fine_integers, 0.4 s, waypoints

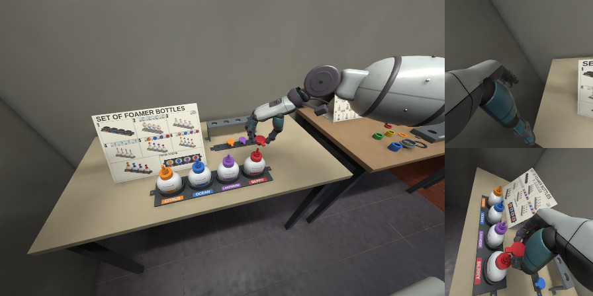R 602 -273 215, 2 4 -100, 49 87 4, 32, tips 22 32 153, 33 85 155, 9 85 154. L 604 460 402, -1 0 -100, -73 -68 1, 119, tips 21 14 152, 30 -130 154, 6 -130 154. Base. Head -14 44. Camera 214 -21 579, 70 -18 -69, -25 -97 0
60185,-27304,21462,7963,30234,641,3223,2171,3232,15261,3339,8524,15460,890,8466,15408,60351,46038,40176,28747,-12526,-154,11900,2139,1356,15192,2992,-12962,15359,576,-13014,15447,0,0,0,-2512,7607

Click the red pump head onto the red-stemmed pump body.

60214,-27370,21126,7990,30299,647,1735,2479,6403,14237,3146,6979,15071,836,6907,14853,60419,46059,40144,28753,-12528,-170,11900,2136,1352,15193,2991,-12958,15360,575,-13009,15449,-1,13,1,-2507,7606
